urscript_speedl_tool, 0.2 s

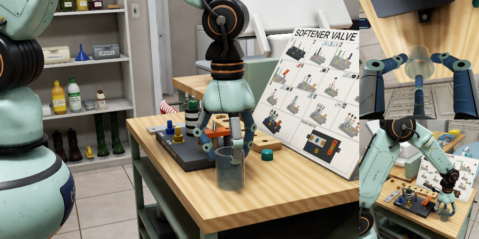R 79 278 740, 0 100 0, 93 0 -38, 53, tips 0 -34 147, 30 17 147, -30 17 146. Base. Camera 340, -1 26 96, 100 5 0

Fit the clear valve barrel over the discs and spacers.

speedl(in_tool([0.000, 0.000, 0.000, 0.00, 0.00, 0.00]), a=5)
rq_move(192)
set_thumb([0.000, 0.066, -0.024])
set_index([-0.080, -0.050, -0.034])
set_middle([0.077, -0.045, -0.034])
set_base([0.000, 0.000, 0.00])
